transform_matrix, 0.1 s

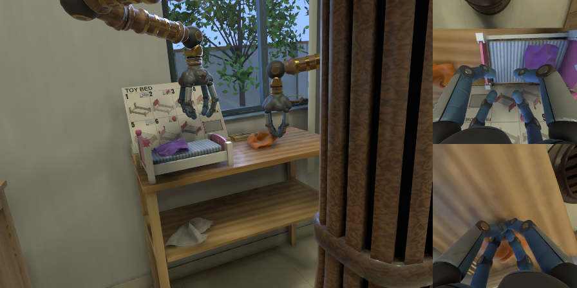R 669 -210 818, 0 0 -100, -18 98 0, 0, tips 0 -6 176, 12 -1 180, -1 12 178, -12 0 178. L 648 162 966, 0 1 -100, -69 73 0, 61, tips 0 40 179, 40 0 179, 0 -40 179, -40 0 179. Base. Camera -446 514 1144, 90 -34 -26, -37 -92 -8
right matrix: -0.984 -0.180 -0.002 0.669 -0.180 0.984 -0.002 -0.210 0.002 -0.001 -1.000 0.818; gripper: 0.000; thumb: 0.000 -0.006 0.176; index: 0.012 -0.001 0.180; middle: -0.001 0.012 0.178; ring: -0.012 0.000 0.178
left matrix: -0.726 -0.688 0.002 0.648 -0.688 0.726 0.005 0.162 -0.005 0.003 -1.000 0.966; gripper: 0.061; thumb: 0.000 0.040 0.179; index: 0.040 0.000 0.179; middle: 0.000 -0.040 0.179; ring: -0.040 0.000 0.179
base: 0.000 0.000 0.000

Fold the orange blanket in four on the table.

right matrix: -0.984 -0.180 -0.002 0.669 -0.180 0.984 -0.001 -0.210 0.002 -0.001 -1.000 0.818; thumb: 0.000 0.009 0.166; index: -0.019 0.000 0.158; middle: 0.000 -0.015 0.160; ring: 0.015 0.000 0.159
left matrix: -0.726 -0.688 0.002 0.648 -0.688 0.726 0.006 0.162 -0.005 0.003 -1.000 0.965; thumb: 0.000 0.040 0.178; ring: -0.041 0.000 0.179
